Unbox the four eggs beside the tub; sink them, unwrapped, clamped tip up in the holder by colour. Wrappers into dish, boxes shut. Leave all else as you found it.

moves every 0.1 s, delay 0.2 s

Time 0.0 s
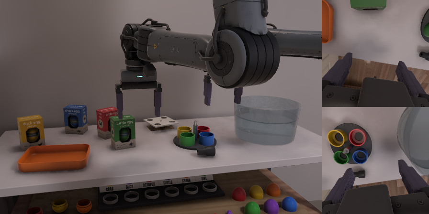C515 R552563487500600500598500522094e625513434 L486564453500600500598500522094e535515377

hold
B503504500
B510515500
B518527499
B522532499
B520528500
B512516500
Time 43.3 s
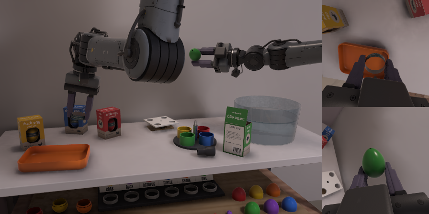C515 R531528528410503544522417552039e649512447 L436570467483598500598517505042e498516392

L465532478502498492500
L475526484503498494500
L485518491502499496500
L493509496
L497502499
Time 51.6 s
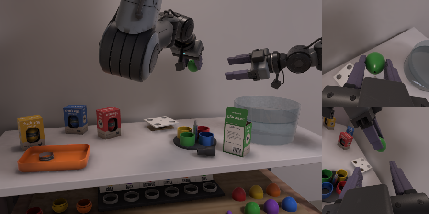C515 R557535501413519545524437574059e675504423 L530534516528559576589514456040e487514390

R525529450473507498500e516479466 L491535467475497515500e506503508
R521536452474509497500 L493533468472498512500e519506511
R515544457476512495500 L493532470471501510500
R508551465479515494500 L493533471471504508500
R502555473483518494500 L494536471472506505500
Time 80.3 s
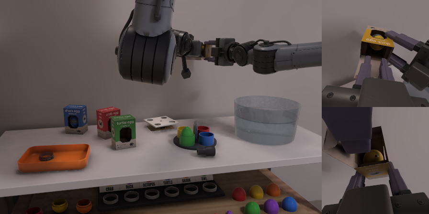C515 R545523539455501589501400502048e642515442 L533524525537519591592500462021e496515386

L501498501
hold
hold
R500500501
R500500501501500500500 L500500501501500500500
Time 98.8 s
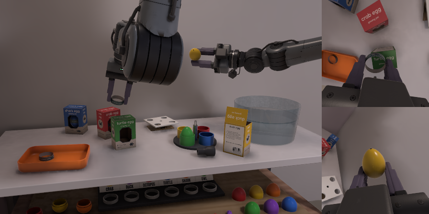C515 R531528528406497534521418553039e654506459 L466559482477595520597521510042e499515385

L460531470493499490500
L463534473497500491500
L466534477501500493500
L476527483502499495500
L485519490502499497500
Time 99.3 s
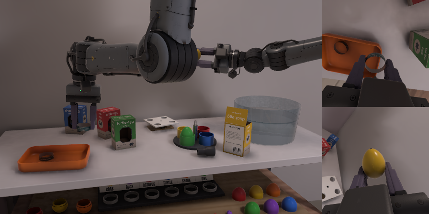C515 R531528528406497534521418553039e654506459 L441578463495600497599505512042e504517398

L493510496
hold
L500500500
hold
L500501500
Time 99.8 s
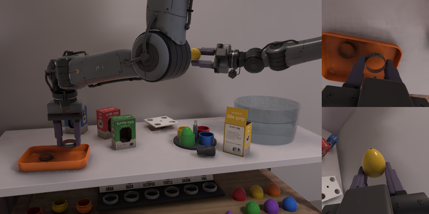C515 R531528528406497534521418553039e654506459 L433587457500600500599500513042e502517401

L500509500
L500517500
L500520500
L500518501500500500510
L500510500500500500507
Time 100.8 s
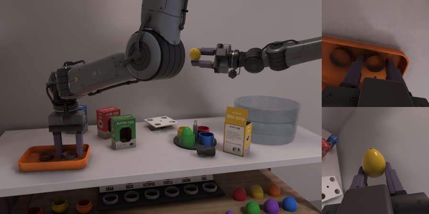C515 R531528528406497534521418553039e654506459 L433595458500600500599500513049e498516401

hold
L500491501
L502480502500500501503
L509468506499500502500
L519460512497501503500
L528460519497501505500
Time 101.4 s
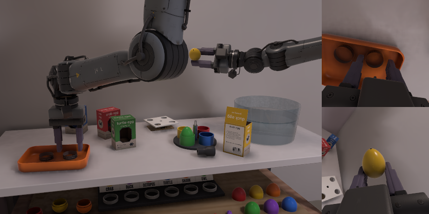C515 R531528528406497534521418553039e654506459 L434589458499600500599501513049e500517401

L535463524498500507500
L539467527501500508500
L540470529504500509500
L542472531508501509500
L542473532513502508500
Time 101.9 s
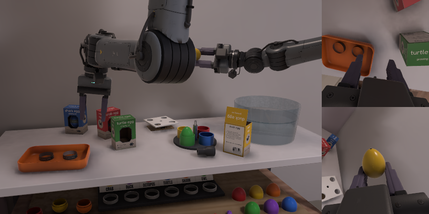C515 R531528528406497534521418553039e654506459 L451569470487599498598514512052e503517393

L544474533517504505500
L544474534520506503500
L545474535524509501500
L545474535526512499500
L545474533525514497500
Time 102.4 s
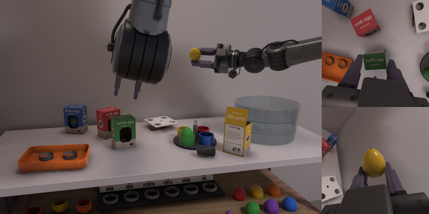C515 R531528528406497534521418553039e654506459 L472555486476594523597522512052e493514384

L544473532524516495500e511501490
L546472531523518493500e526505493
L549470528521519492500e524505499
L549466524517518491500e516505510
L549464521511517490500
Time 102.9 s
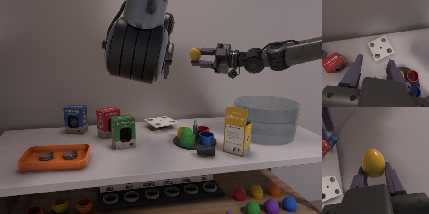C515 R531528528406498534521418553039e654506459 L500539505498572569599512490052e492513378

L547464516505514492500
L543467512501510495500
L532475508499506498500
L521484505499504500500
L510492502
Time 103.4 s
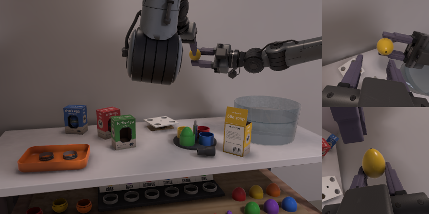C515 R531528528406497534521418553039e654506459 L525521514525561575594502467052e498516390

hold
hold
hold
L502504506501500499500
L505508511503500499500
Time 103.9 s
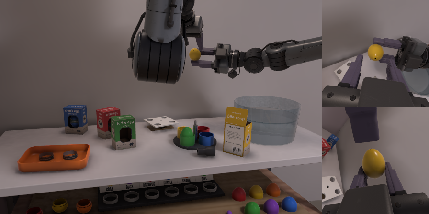C515 R531528528406497534521418553039e654506459 L529518515526562574594502465052e500517396

L505511514503499500500
L504512514503499500497
L504510513
L504508510
L502504506500500500497
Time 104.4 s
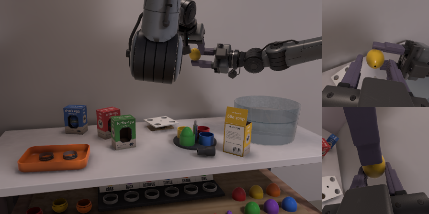C515 R531528528406497534521418553039e654506459 L531523521526558577594503466052e499517395

hold
L500500500500500500497
hold
L500500500500500500497
hold
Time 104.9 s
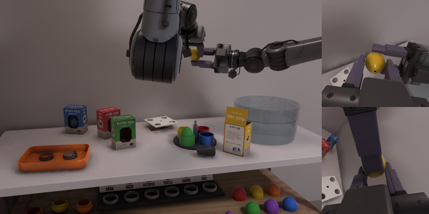C515 R531528528406497534521418553039e654506459 L532524523526558577594503466043e499517397

L500500500500500500497
hold
hold
hold
hold
R500500500500500500515
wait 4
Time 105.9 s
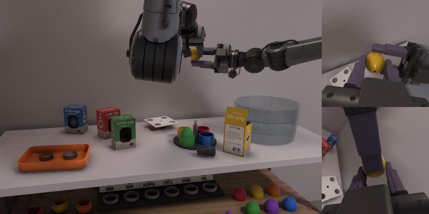C515 R531528528406497534521418553049e654506459 L532524523526558577594503466039e499517397

hold
R505500498
R513500495
R524502490499500501510
R534504485497501501500
R539507477493504502500 L499504498498498499500
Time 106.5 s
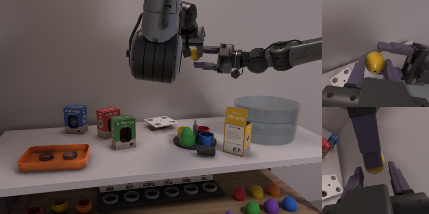C515 R534528527406497534521418553054e656506458 L532524523526558577594503466039e499517397

R541512468487508503500 L498509496494495498500
R540516463483511503500 L496517492488491497500
R539518461482511502500 L494525489483486496500
R538519460482511500500 L492530486479483496500
R536521459481511497500e528481461 L492531484478482496500
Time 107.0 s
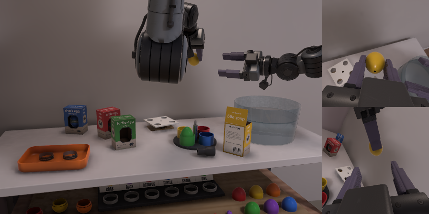C515 R556534511411503546532432566064e674503440 L530530521521567571597496476039e502517397

R534523458481511496500 L493532484479481495500
R532524457481510496500 L493531484480480495500
R528528454480509495500 L492531482480479496500
R523531454479508495500 L493531482480478496500
R512535454478508496500 L493532483481477497500
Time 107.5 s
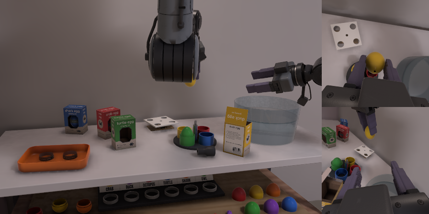C515 R575547488423527557543456579064e688493418 L526547512507589545597484516039e508517400

R501539455477509497500 L494532483483477498500
R491543459477509498500 L493533483484476499500
R485544468478509498500 L494535482485476499500
R484539479482508498500 L496531486487480500500
R486529488488506498500 L497524489490485500500
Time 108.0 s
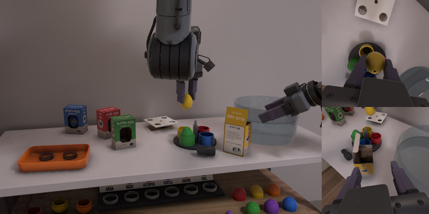C515 R578568464434555551554488583064e686491404 L523566502499599514579492560039e508517405

R491517496494504499500 L499515494494490500500
hold
R500501501499500500500 L500501500
hold
hold
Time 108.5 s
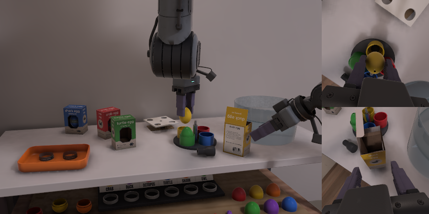C515 R573579460439564547561500579064e676498400 L522575498498600501565501576039e509517408

hold
R495505503 L500509500500500500495
R490510507500500500495 L499518500
R487513510 L499522501
R487514510 L500522501
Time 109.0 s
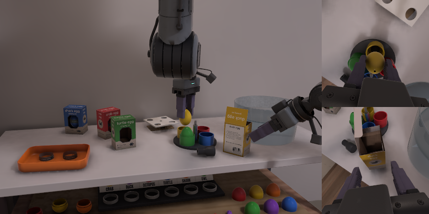C515 R572580461439564547561500579064e676499400 L522578498498600501565501576039e509517408

R489512509 L500518500
R491510507500500500495 L500512499
R495506504 L500506500
R498502501500500500495
hold
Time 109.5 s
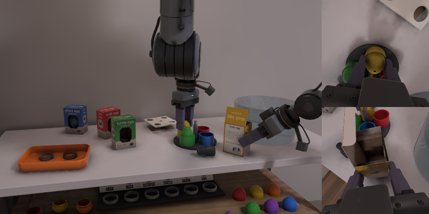C515 R565587465439564547561500579054e668505403 L522587498498600501565501576039e510516409

R500500500500500500495 L501499500500500500510
hold
L500500500
hold
R500500500500500500495
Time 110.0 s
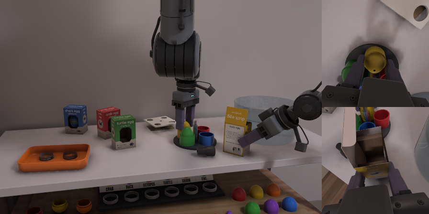C515 R565587465439564547561500579049e667505403 L522587498498600501565501576049e510516410

hold
hold
L500490500
L500479500501501500515
L499470499501508500500
L499466498502516500500
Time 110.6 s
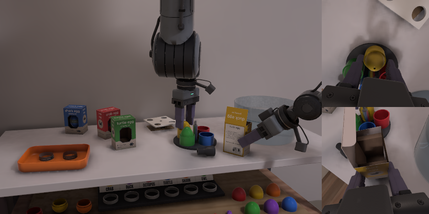C515 R565587465439564547561500579048e667505403 L522585498498600501565501576049e510517409

L499469498504522500500
L499477497505527500500
L499484498505529501500
L499487499506529501500
L499488499508529501500
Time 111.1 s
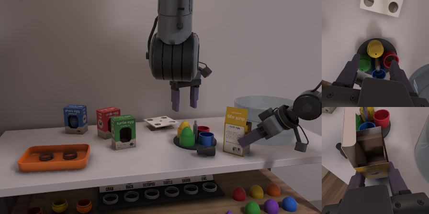C515 R565587465439564547561500579048e667505403 L521569497499600509589497546064e508517404

L500489499509528502500
L500489500509527502500
R500498500 L500490501510527503500
R500490500500499499500 L501491500512527503500
R499480503501498498500 L500491500514526504500
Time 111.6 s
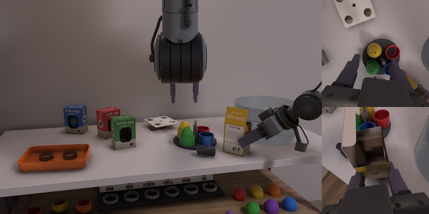C515 R565587466439564547561500579048e667505403 L521562497504597524600497493064e511517396

R494468514506492495500 L502490501515525504500
R487461527511486491500 L502490501515525504500e489498485
R483463539515483488500 L502490502516524504500e482498485
R481469546518481487500 L501489502517524504500e475496484
R482476552519483487500 L503490500517524505500e471494485
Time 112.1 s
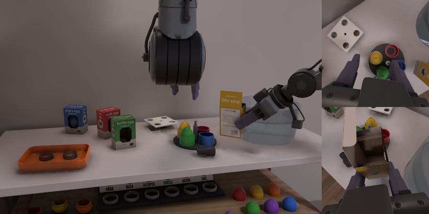C515 R562572474439565545548485587048e671504408 L522557497514588545584514448064e508516386

R487482557520486488500 L504489500517523507500
R492488561518493490500 L503490499516523509500
R497491563516500492500 L503490500515522510500
R495489563513506494500 L503490501515521512500
R492484560512509495500 L504490500515521515500e480492493
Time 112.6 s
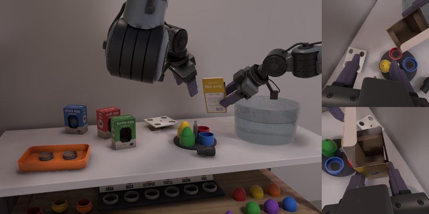C515 R554561504442562554520447582048e665510430 L524551497527575561550543425064e492513378

R484473549513507499500 L503491501514520517500e483493496
R478464536515503502500 L503492502513519518500e484494499
R480467521513499502500 L505491505513519519500e485496504
R485477510510498502500 L505491508511517519500
R492488504 L505492508508513515500
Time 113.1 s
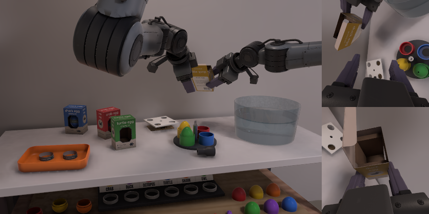C515 R548550530450549572525429566048e650513442 L525546498530567568508569428064e480509376

L504494506506509510500
R500499499501500500500 L502497503503505505500
L501500501501501502500
hold
hold
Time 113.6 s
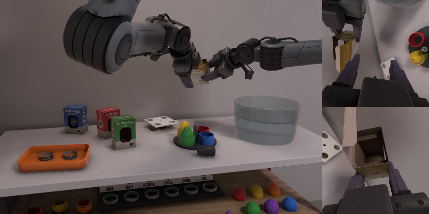C515 R543543532448541575525423559048e648513444 L527543501530564571475577441064e476508380

L503495508
L508490517
R500500501 L511488523
L512488525500500499500
L511491524
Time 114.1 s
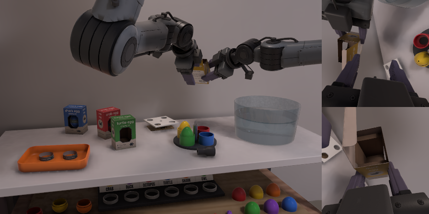C515 R543543532448541575525423559048e648513444 L530540506529564571475577441064e477510384

L510495523
L508499519
L506500515
L504502511
R500500500500499500500 L503503508
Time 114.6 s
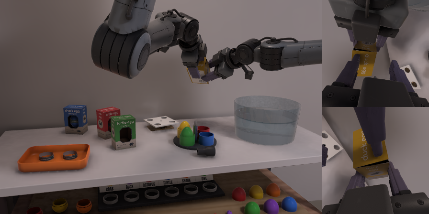C515 R543543532448541575525423559048e647513444 L535537518530564571476577441064e482513398

hold
hold
L500501501
hold
hold
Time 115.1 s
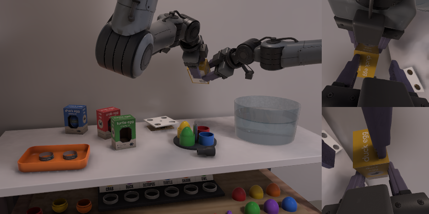C515 R544543533448542575525424559048e648513444 L536538521530564571476577441064e484513401

hold
L499496503501500499500e503500500
L497491505502500499500e502500500
L496490509504500498500
L496493512506500497497
L498498512
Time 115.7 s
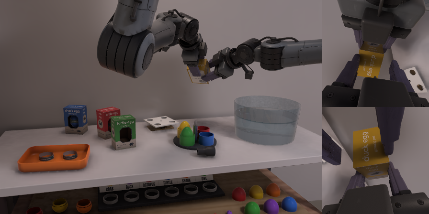C515 R543543532448541575524423559048e648513444 L536535522531562572477579443064e484513401

L502503509
R500500500 L502503505501500500497
L501501501
L500500499500500500497
hold
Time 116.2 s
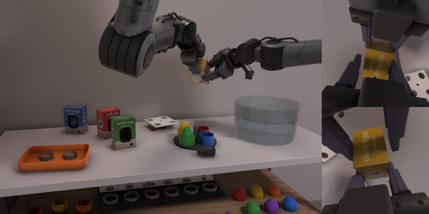C515 R543543532448541575524423559048e648513444 L535535527532557576479582447058e485513403

L500499501500500500497
hold
L500499500500499500497
hold
L501499501501500500497
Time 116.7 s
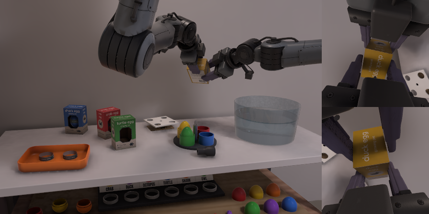C515 R543543532448541575525423559048e648513444 L535535527532558575478582447051e485513403

hold
L500499500500500499500
L500499500
hold
hold
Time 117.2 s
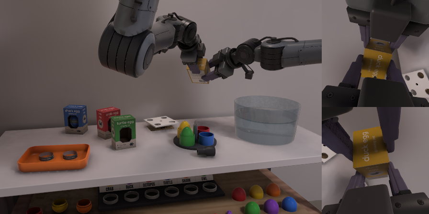C515 R543543532448541575525423559048e648513444 L535535527532558575478582446050e485513403

R500501499500500500516
hold
hold
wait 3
R502498497
R507494490
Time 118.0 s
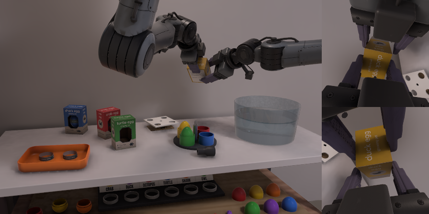C515 R543543532448541575525423559064e648513444 L535535527532557575479582447051e485513403

R513490482501500499500
R517487474504500499500
R514490477510499497500 L496500499499498498500
R506498488518499494500 L488501498498494494500
R499503498521500492500 L478501497496489489500
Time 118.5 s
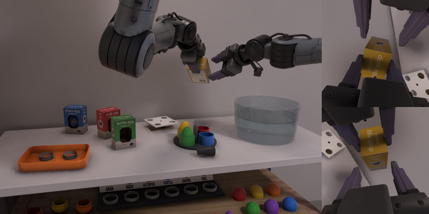C515 R549539523448539576523420556064e654512439 L535535527532557575480582446051e485513403

R497505500517501492500 L468502495494484484500
R498503501510502495500 L462502494492481481500e508502483
R500501501504501498500 L460503494492479480500
R500500501 L460503493491478481500
L460503493491478482500
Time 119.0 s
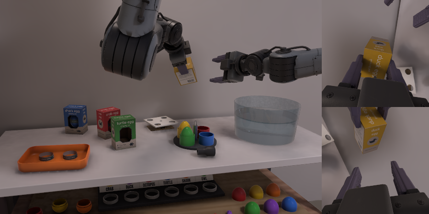C515 R549540522452522585513406532064e652513436 L522536525528557577512578438051e487514396

L458503493491477484500
L458504492490476485500
L459504492490475486500e515504500
L459504492491474487500
L460504491491473488500
